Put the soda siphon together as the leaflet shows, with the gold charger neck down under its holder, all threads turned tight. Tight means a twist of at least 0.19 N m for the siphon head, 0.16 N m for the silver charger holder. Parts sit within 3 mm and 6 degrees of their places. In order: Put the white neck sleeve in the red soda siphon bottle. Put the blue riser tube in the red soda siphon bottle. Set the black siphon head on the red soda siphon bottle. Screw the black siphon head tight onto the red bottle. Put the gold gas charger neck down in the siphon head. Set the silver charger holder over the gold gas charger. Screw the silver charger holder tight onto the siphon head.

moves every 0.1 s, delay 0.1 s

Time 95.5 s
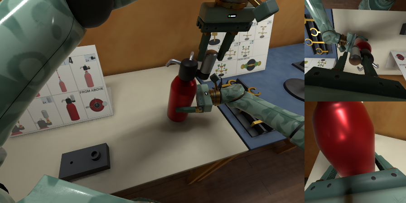C550 R524607339403521508508500600095e605575270 L543557333500600500402500482046e475513309

L499499499500444500500e500500501
L500499499500443501500e501501499
L500500499500443501500e501500499
L500500499501443500500e499501501
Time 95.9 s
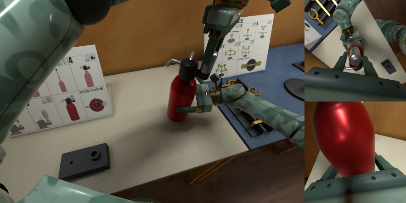C550 R524607339403521508508500600095e605575270 L543556333500600499449499414046e475512308

L499499499501443500500e499500501
L499499499500443500500e501501501
L500499500500447500500
L500500500500454500500e502498499
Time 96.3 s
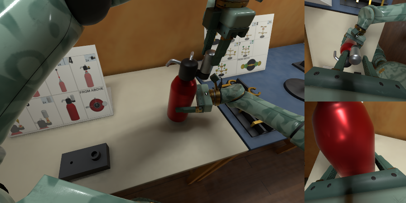C550 R524607339403521508508500600095e605575270 L543556333500600500521500402046e475512309

L499499499500468500473e500504502
L499499499500486500500
L499500499500497500500
hold
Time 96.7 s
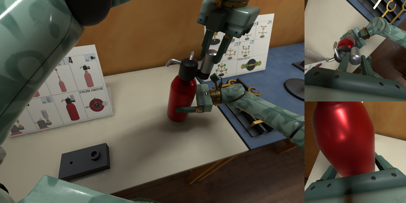C550 R524607338403521508508500600095e605575270 L543556333500600500564500423033e475513309

L499500499500509500500
L500500499500525500500
L500500499500540500500
L499500499499551500500
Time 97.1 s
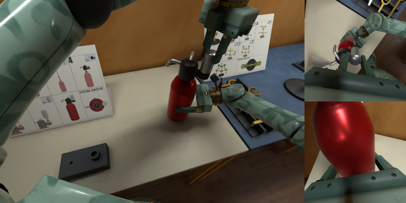C550 R524607338403521508508500600095e605575270 L543556333500600500543500410033e475514309

L499500499499556500500
L500500499500557500500
L500501499500558500500
L500501499499558500500
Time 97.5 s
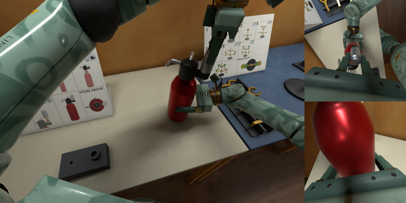C550 R524607338403521508508500600095e605575270 L543556333500600500462500407033e476520311

L499501499499558500500
L499501499499557500500e504510501
L499501499499557500500e500504500
L499501499499558500500e500500500
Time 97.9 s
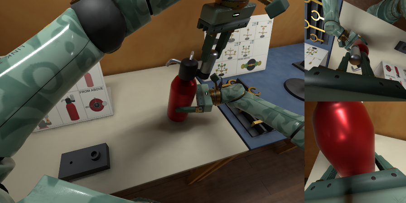C550 R524607338403521508508500600095e605575270 L543556333500600500405500468033e478526311

L499501499499558500500e501498500
L499501499499558500500e500500500
L500501499500558500500e499502500
L499501499500558500500e500502500
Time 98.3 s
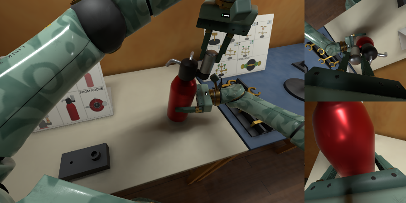C550 R524607339403521508508500600095e605575270 L543556333500600500415500552033e478526312

L499501499499557500500e500501500
L499501499499557500500e499501500
L500501499499558500500e501501500
L499501499499558500500
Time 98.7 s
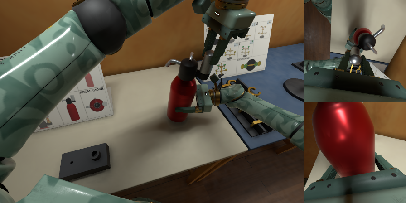C550 R524608339403521508508500600095e605575270 L543557333500600500484500599033e478527312

L499501499499554500500
L499501499499547500500
L499501499499533500500
L499501499499515500500
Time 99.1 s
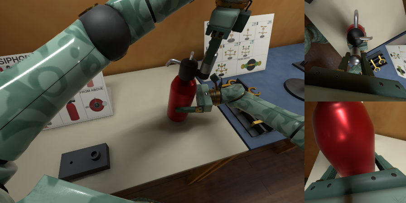C550 R524607338403521508508500600095e605575270 L543556333500600500551500586033e479530311

hold
hold
L500501499499499500513
hold
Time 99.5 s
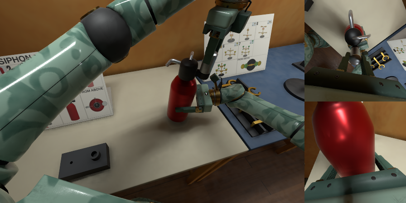C550 R524607339403521508508500600095e605575270 L543556333500600500562500579033e480531311

L499500499
L499499499500500500500
L500499499500497500500
L500499499500484500500
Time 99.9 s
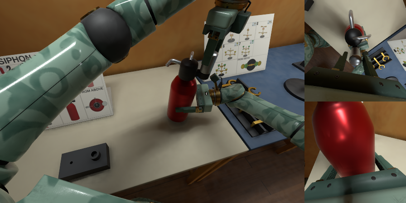C550 R524607338403521508508500600095e605575270 L543557333500600500561500579046e480531311

L500499499500468500500
L499499499500454500500
L499499500500446500500
L499499500500443500500
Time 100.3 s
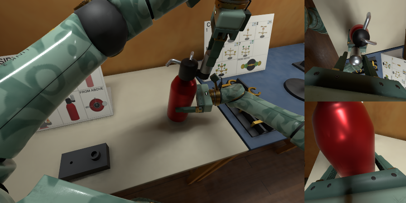C550 R524607338403521508508500600095e605575270 L543557333500600500512500599046e478528312

L499499499500442500500
L499499499501443501500
L500498499501443501500
L500498499500442500500
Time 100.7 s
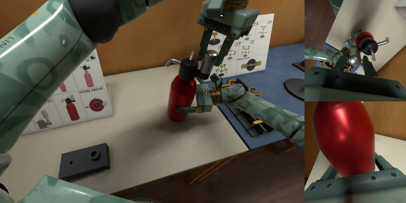C550 R524607338403521508508500600095e605575270 L543557333499600500433500574046e476521311

L500499499500443500500
L500499499500443500500
L500499500501443500500
L499499500501443500500e498493498
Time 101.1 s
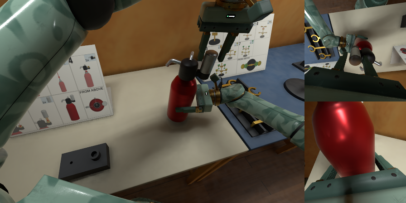C550 R524607338403521508508500600095e605575270 L543557333500600500400500496046e476514309

L499499499500443500500e498499500
L499500499500443500500e500501501
L500499499500442500500e501500500
L500499499500442500500e500500500
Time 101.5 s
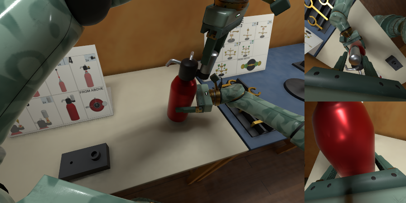C550 R524607338403521508508500600095e605575270 L543557333500600500438500422046e475512309

L500499499500443500500e502499500
L499500499500443501500e501499499
L499500500500442501500e501500499
L500499500500443500500e499499499
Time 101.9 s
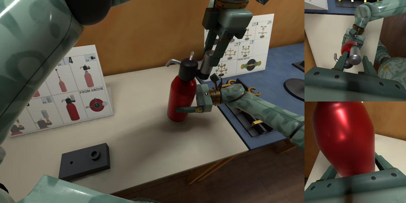C550 R524607339403521508508500600095e605575270 L543557333500600500519500402046e475512309

L500499499500444500500e500500500
L499499499500450500500e499501501
L499500499500460500473
L500500499500477500500
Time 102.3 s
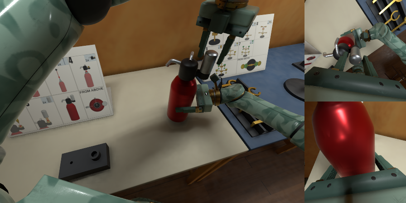C550 R524607339403521508508500600095e605575270 L543557333500600500583500444046e475512309

L500499499500492500500
hold
L499499499500503500500
L499499499500516500500
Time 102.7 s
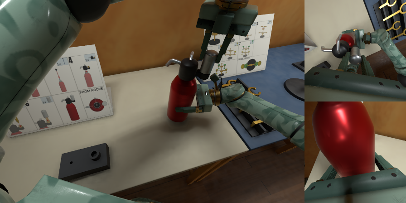C550 R524607338403521508508500600095e605575270 L543557333500600500590500456033e475511308

L500499499500532500500
L500499499500545500500
L500500499500553500500
L499500499500556500500
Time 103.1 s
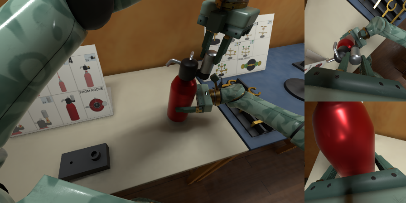C550 R524607338403521508508500600095e605575270 L543557333500600500555500417033e475514309

L499500499500556500500
L500500499499556500500
L500500499499556500500
L500500499499556500500
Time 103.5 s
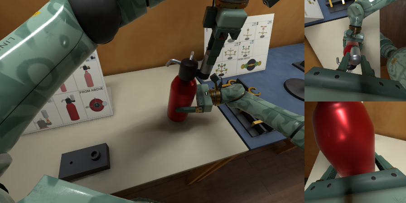C550 R524607338402521508508500600095e605575270 L543557333500600500474500403033e476521311

L499500499499556500500
L499500499499557500500e501508500
L500500498499557500500e499501499
L500500498499556500500e499499499
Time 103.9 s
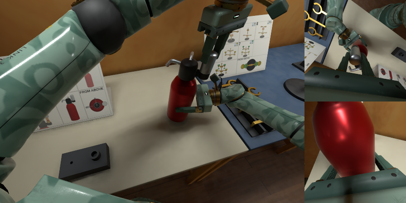C550 R524607339403521508508500600095e605575270 L543557333500600500410500456033e478527312

L499500499499556500500e500501500
L499500499499556500500e499502500
L500500499500556500500e499500500
L499500499500555500500e499498500
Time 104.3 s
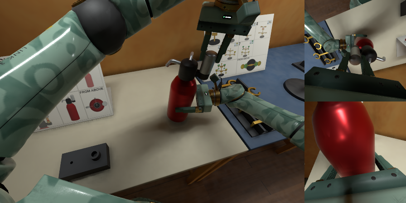C550 R524607339403521508508500600095e605575270 L543557333500600500407500537033e478527312

L499500499499552500500
L499500499499546500500e499503500
L500500499499540500500e500497500
L500500499499535500500
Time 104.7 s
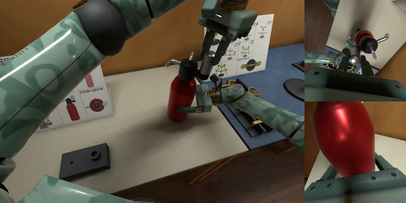C550 R524607339403521508508500600095e605575270 L543557333500600500456500590033e478527312

L499500499499530500500e501500500
L499500499499526500500
L499500499499525499500
L500500499500524500500
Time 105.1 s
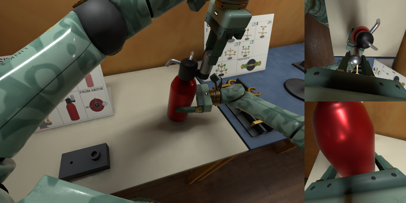C550 R524607339403521509509500600095e605575270 L543557333500600500498500600033e478527312

L500500499500522500500
L499500499500514500500
hold
hold
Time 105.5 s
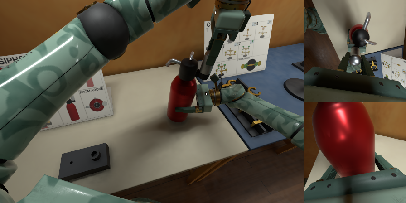C550 R524607339403521509509500600095e605575270 L543557333500600500523500597033e479529312

R500499500500499500516 L500500499499500500517
hold
hold
hold
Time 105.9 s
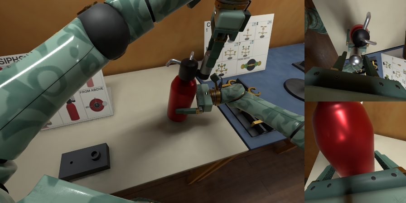C550 R524607339403521508508500600110e605575270 L543557333500600500523500597050e479529312

R500500499 L499498500
R505499498 L499492500
R512497498 L500484499
R522494497 L499473498
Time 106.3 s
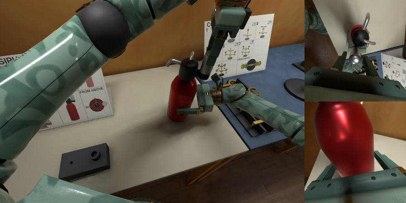C550 R526607338403521508508500600110e605575270 L543555333500600499523501597050e479528311

R530493497 L496467497
R537491496 L487473491e484474501
R543489495 L475485483e464482511
R548483494 L462503476e447495519
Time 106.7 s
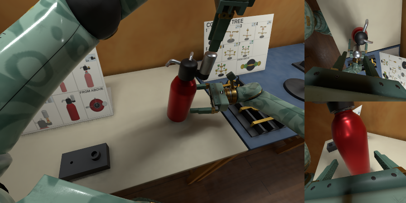C550 R540604338403521508508500600110e610572267 L539544331500600500524500597050e477519310

R550479492 L454519471e441504520
R548472491 L452528469e441509516
R543471489 L455533469
R533473490 L462530474
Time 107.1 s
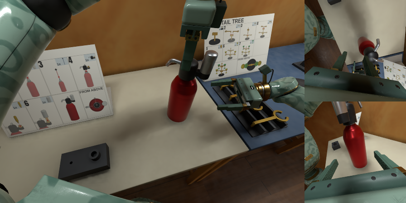C550 R561593334403521508509500600110e620565260 L520552318501600501524499597050e454518317

R524478492 L470525479
R516484494 L479518486
R510488496 L487511491
R505494498 L493505495
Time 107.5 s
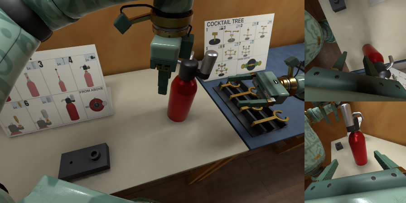C550 R571585331403521508508500600110e625560256 L509561311500600500524500597050e440525320

hold
hold
hold
L500500499
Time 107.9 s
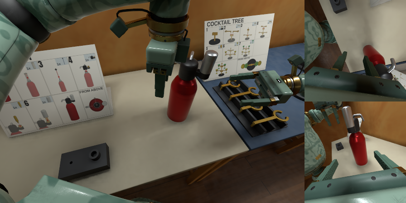C550 R572584331403521508508500600110e626559255 L508562310500600499523501597050e438526320

hold
hold
hold
hold
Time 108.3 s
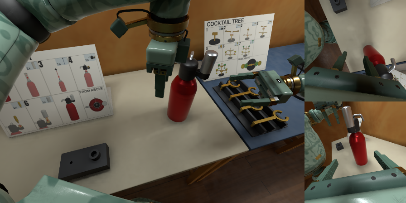C550 R572584331403521508508500600110e625559255 L508562310500600499524501597050e438526320

R500499499
